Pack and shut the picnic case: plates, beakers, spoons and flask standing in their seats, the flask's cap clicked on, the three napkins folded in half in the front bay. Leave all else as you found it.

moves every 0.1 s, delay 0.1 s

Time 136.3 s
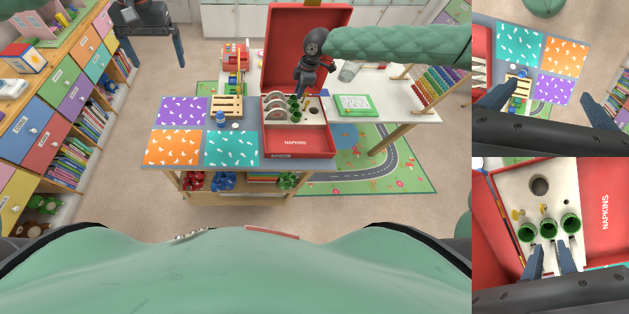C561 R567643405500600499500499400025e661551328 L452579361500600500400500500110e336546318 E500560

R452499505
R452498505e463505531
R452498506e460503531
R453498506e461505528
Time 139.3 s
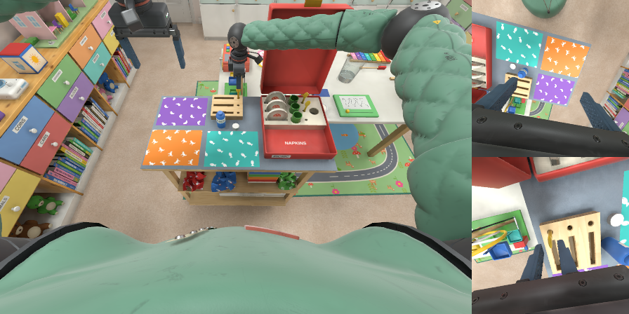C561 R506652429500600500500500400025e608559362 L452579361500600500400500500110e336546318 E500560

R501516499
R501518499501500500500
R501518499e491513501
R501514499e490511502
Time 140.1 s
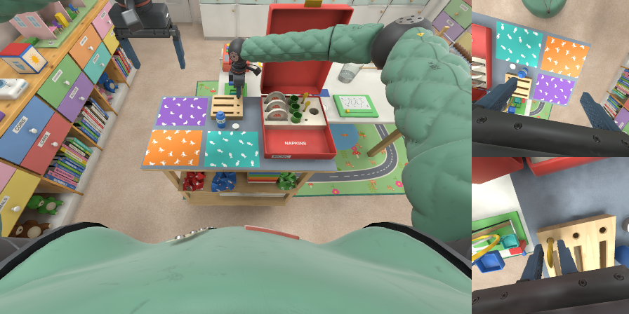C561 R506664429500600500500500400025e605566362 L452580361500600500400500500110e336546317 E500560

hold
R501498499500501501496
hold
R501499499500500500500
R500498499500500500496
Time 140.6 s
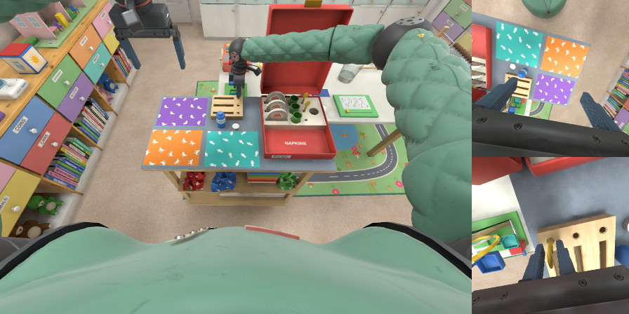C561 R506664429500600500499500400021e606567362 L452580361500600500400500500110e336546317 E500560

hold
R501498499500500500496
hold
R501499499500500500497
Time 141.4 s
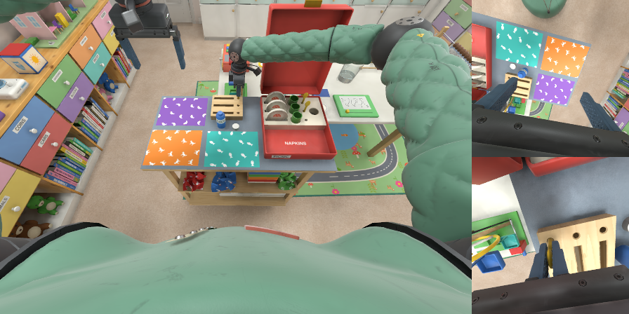C561 R506664429500600501499501400009e606566362 L452580361500600500400500500110e336546317 E500560

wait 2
R500493499
R500486498
R501479498499499500500
R502476496
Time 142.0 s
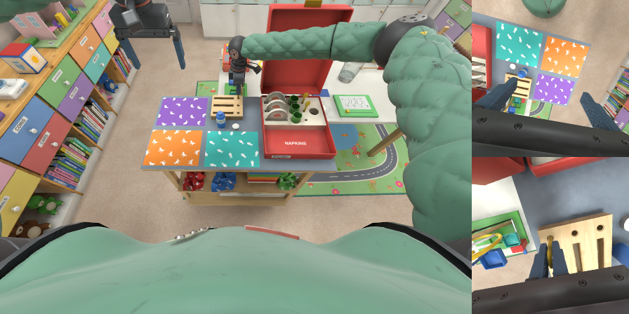C561 R506660429500600501499501400008e606565362 L452580361500600500400500500110e336546317 E500560

R503473489e503489500
R504471482e508487498
R504466475e511485497
R506465472e513484496
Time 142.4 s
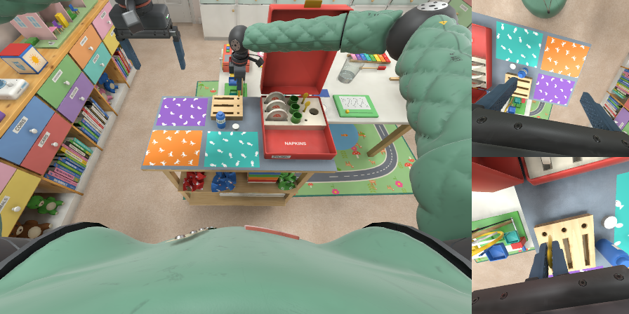C561 R507650424500600500500500400008e611559361 L452580361500600500400500500110e336546317 E500560

R513466472
R521470472
R532482477
R542492482e534499483
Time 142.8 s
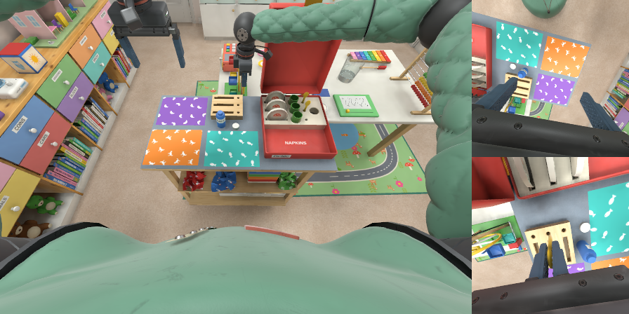C561 R513635412500600500500500400008e621550357 L452579361500600500400500500110e336546318 E500560

R546498486e534500481
R546499487e533500480
R547500486e534503478
R547498485e534502476
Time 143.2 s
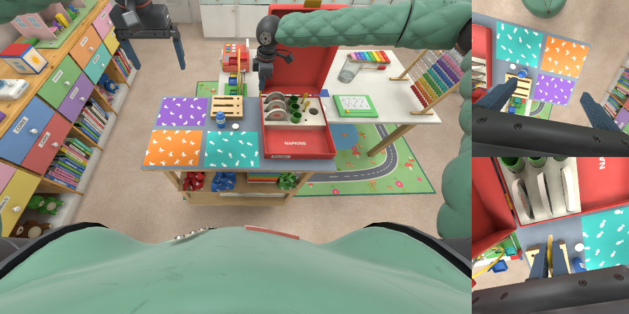C561 R532636407500600500500500400008e637549348 L452580361500600500400500500110e336546318 E500560

R546498486e530500477
R546500486e529502476
R546498487e530503474
R547499486e529502473 Le503498503
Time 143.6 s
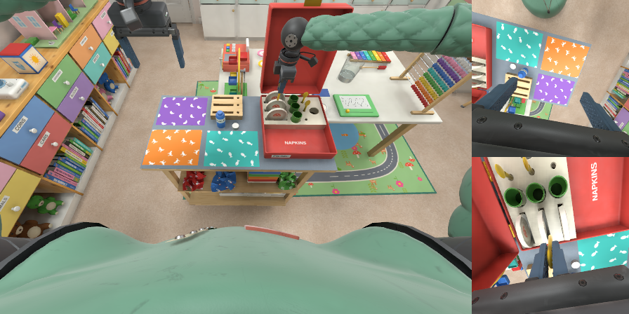C561 R551635401500600500500500400008e653547336 L452579361500600500400500500110e336546318 E500560

R546499486e528501472
R545500486e526503472 Le503508504
R545497487e524500472
R543501487e522505473
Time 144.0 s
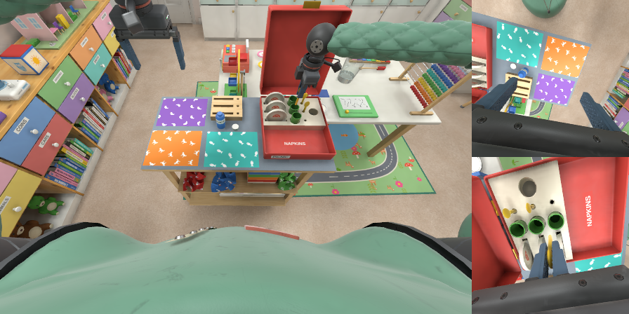C561 R571636396500600500500500400008e666548322 L452580361500600500400500500110e335546318 E500560

R534505489e515504479
R526513491
R514520495
R505524499
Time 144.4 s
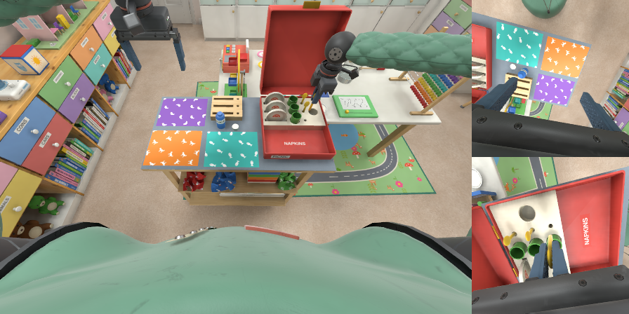C561 R584641392500600500500500400008e675550311 L452581361500600500400500500110e335547318 E500560

R500527499
R499525499
R499518498
R499512498
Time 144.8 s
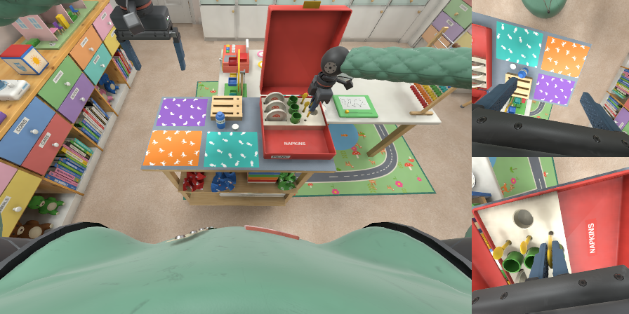C561 R585652392500600499500499400008e674555311 L452581361500600500400500500110e335547318 E500560

R500505499
hold
hold
R499498499
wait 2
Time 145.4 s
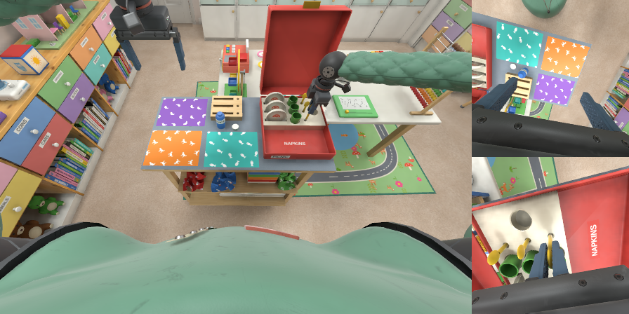C561 R585655392500600500500500400008e674557312 L452581361500600500400500500110e335547318 E500560

R499498499
R498498499e495499507
Re495498508
hold
hold
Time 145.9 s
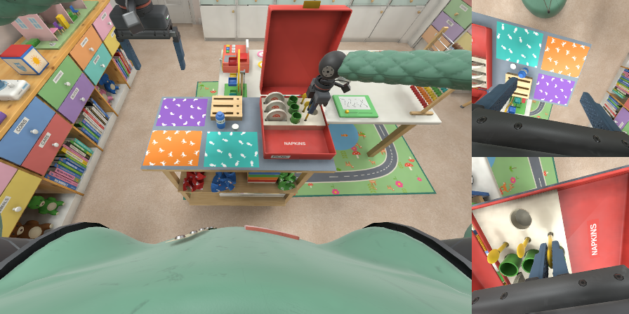C561 R584653392500600500500500400008e674554313 L452580361500600500400500500110e335546318 E500560

hold
R500501498
R500504498
R500506499501501500500
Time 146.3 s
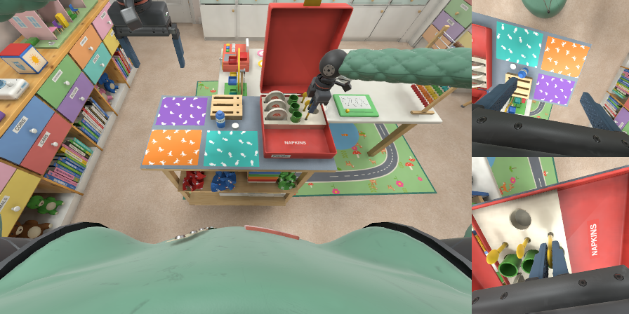C561 R585653392500600500500500400008e674554313 L452579361500600500400500500110e335546318 E500560

R499507499
R499507499500500500500
R500507499
R500506499
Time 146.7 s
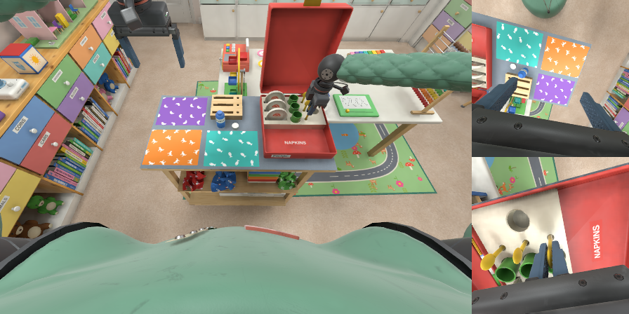C561 R584657392500600500499500400008e673556313 L452579361500600500400500500110e335546318 E500560

R499507499
R499506499
R499505498
R500503499
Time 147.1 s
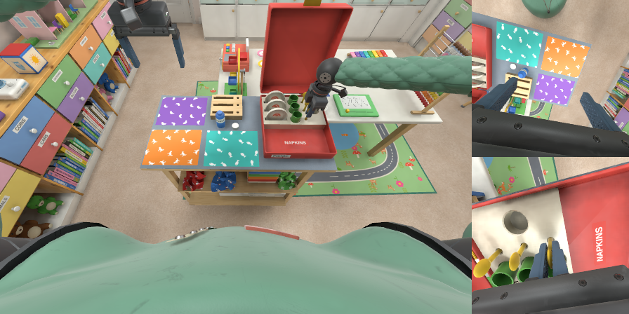C561 R585660392500600500499500400008e673557314 L452579361500600500400500500110e335546318 E500560

R500500499
hold
hold
R499498499500500500517
hold
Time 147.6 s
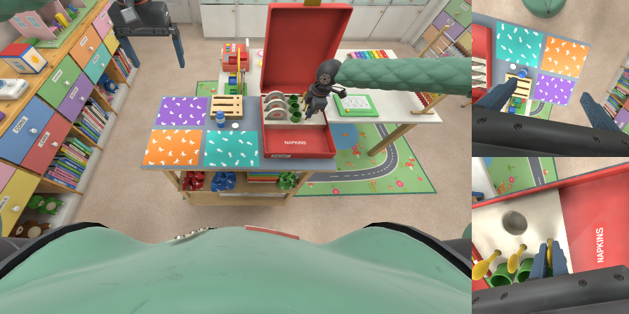C561 R585661392500600500499500400008e673558314 L452579361500600500400500500110e335546318 E500560

hold
hold
hold
hold
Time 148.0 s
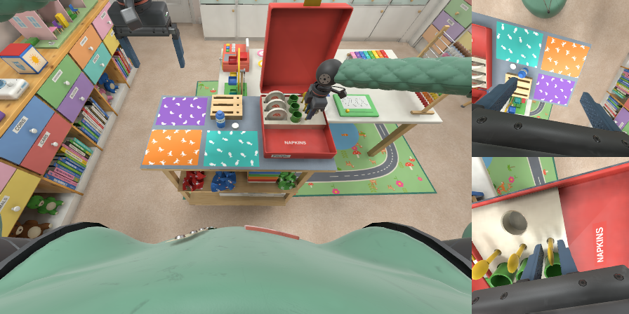C561 R584661392500600500499500400025e673558314 L452579361500600500400500500110e335546318 E500560

hold
R500493499
R500486499
R500479499
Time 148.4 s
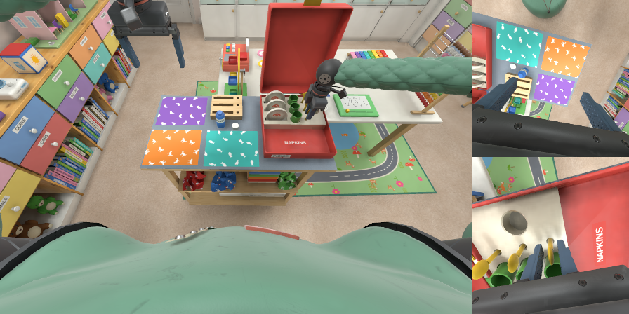C561 R584660392500600500499500400025e673557314 L452579361500600500400500500110e335546318 E500560

R499474499e499490502
R499470499e499487502
R497469499500500499503
R484476498
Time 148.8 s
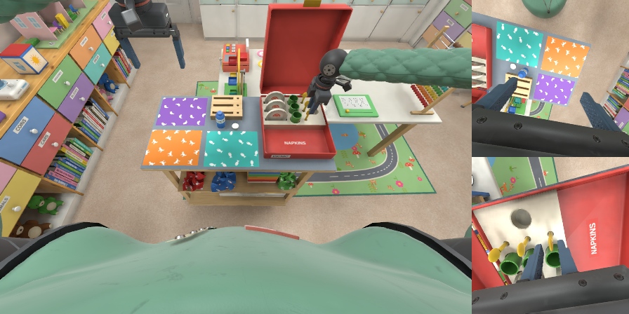C561 R584651392500600500499500400025e674554312 L452580361500600500400500500110e335547318 E500560

R468483499500500500505
R458491500
R454497499500500500504e474501533
R453499499e470501535
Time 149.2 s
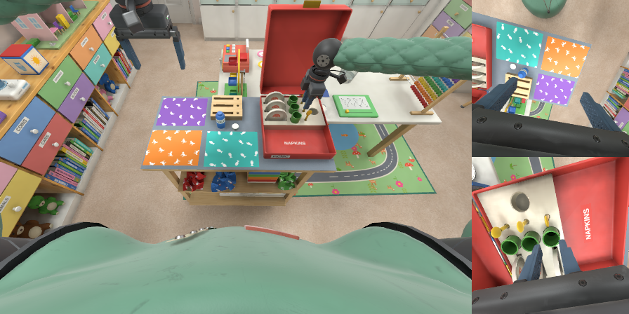C561 R573644392500600500499500400030e670552318 L452580362500600500400500500110e335547318 E500560

R453498499500500500503e468502535
R452499498e467504534
R453499498500500500503e467505532
R452499498e465505532
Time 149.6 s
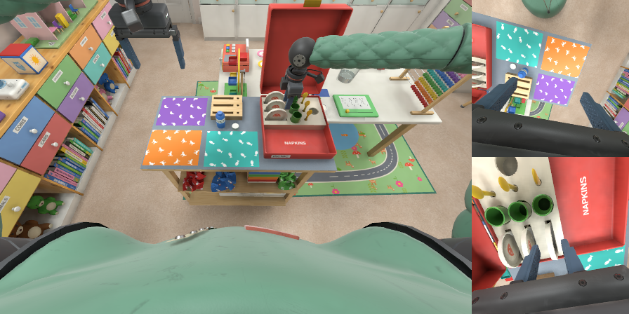C561 R553644391500600500499500400037e658551331 L452580361500600500400500500110e336546318 E500560

R453499499501500500503e464506530 Le502504503
R453499499e463508529
R453498499500500501503e461506528
R454501497e462506526
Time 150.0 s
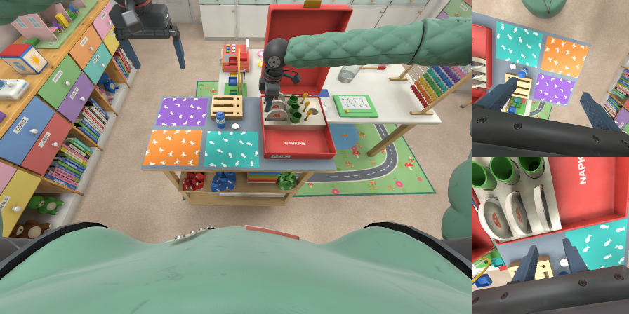C561 R533644391501600501499501400043e644553343 L452580361500600500400500500110e336547318 E500560

R453498499500500500503
R453499499
R454498499500500500503
R454499498e457505521
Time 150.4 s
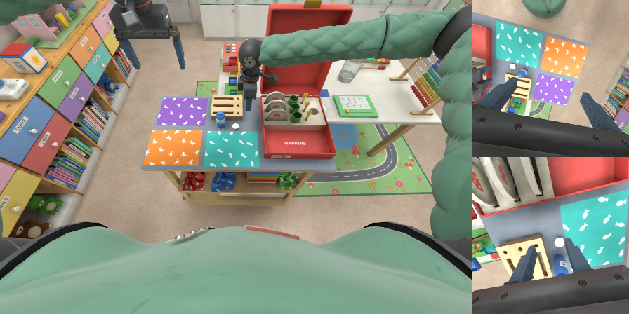C561 R513644391501600500499500400049e629555353 L452580361500600500400500500110e336547318 E500560

R455499498501500501503
R457499499
R460501498
R473509499
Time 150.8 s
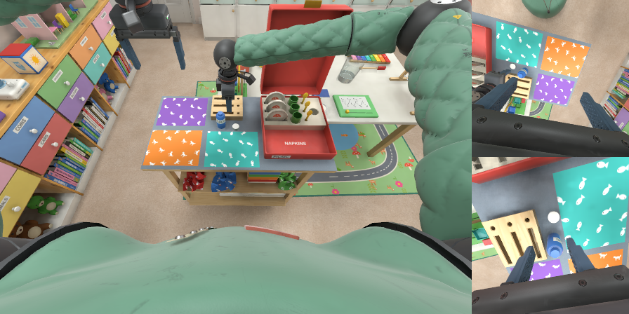C561 R493645391500600500499500400055e612556361 L452580361500600500400500500110e336547318 E500560

R483516499e477512507
R494516499 Le501499501
R499511499
hold
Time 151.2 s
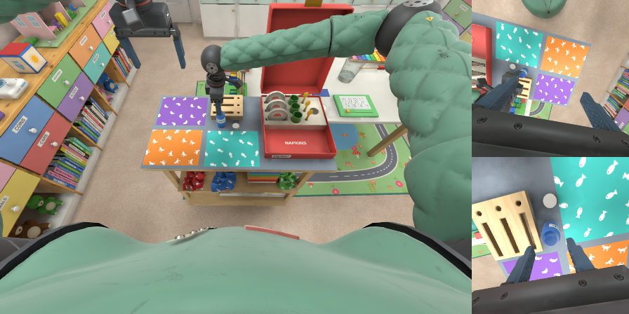C561 R485650390500600500499500400055e603559364 L452579361500600500400500500110e337546318 E500560

R501501499
hold
hold
hold
